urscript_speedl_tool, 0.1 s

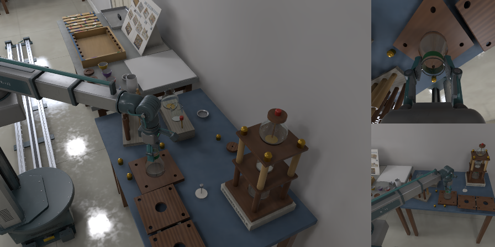R -131 893 825, 0 100 0, -30 0 -95, 43. Camera 1011, 0 67 75, 100 1 0

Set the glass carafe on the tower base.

speedl(in_tool([0.001, 0.001, 0.013, 0.00, 0.00, 0.00]), a=5)
rq_move(155)
